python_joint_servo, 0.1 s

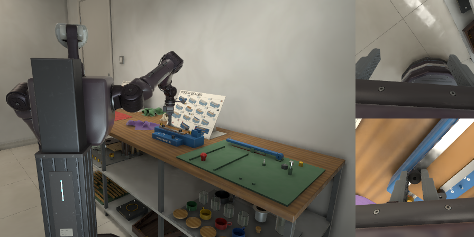R joints -46 141 19 82 -55 37 -143, 544 -411 844, 0 0 -100, -100 4 0, 20. L joints 23 -5 7 78 -37 -102 33, 554 185 648, 0 0 -100, 0 -100 0, 110. Torso joints 580. Base. Camera -956 -354 1237, 97 -7 -23, -7 -100 2
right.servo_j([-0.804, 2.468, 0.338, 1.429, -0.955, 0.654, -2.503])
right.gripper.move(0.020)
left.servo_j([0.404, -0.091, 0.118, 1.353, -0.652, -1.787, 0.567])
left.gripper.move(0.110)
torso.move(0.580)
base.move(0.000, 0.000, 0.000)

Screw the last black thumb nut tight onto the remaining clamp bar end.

right.servo_j([-0.848, 2.419, 0.438, 1.401, -1.053, 0.606, -2.154])
right.gripper.move(0.000)
left.servo_j([0.403, -0.089, 0.116, 1.349, -0.652, -1.783, 0.569])
torso.move(0.581)
